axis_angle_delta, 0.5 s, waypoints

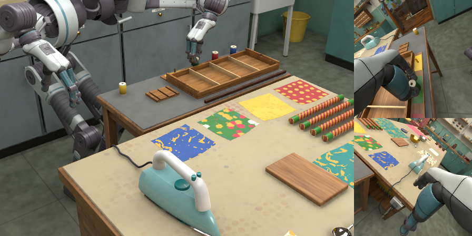R 603 -574 188, 0 0 -100, 100 0 0, 119, tips 21 -14 152, 30 130 154, 6 130 155. L 594 169 54, -2 -2 -100, -8 100 -2, 20, tips 21 -34 154, 30 -75 156, 5 -75 155. Base. Camera 1597 -1317 808, -51 69 -51, 80 60 0

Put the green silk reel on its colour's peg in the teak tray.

right position: 0.0 0.0 0.0
left position: 0.0 0.0 0.0; gripper: 2.9; thumb: 0.0 0.6 -0.1; index: 0.0 -0.7 -0.1; middle: 0.0 -0.8 -0.1
